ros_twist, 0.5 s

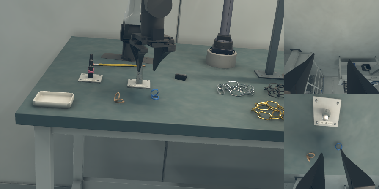R 377 -193 77, 7 6 -100, -46 89 2, 39. L 596 298 116, 46 4 -89, 4 100 7, 75. Camera 1444 -16 412, -92 -16 -36, -19 98 7

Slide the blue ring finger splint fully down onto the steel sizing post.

right_twist: {linear: {x: 0.021, y: 0.053, z: -0.053}, angular: {x: -0.10, y: 0.08, z: 0.03}}
right_gripper: {position: 0.039}
left_twist: {linear: {x: 0.000, y: 0.000, z: 0.000}, angular: {x: 0.00, y: 0.00, z: 0.00}}
left_gripper: {position: 0.075}
